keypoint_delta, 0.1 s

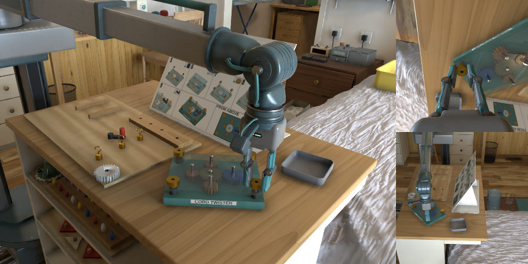R 122 370 538, 0 100 0, -86 0 51, 23. Base. Camera 430, 1 44 90, 100 -2 0

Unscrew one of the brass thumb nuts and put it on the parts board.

R500500500500500524500500475 B500500500
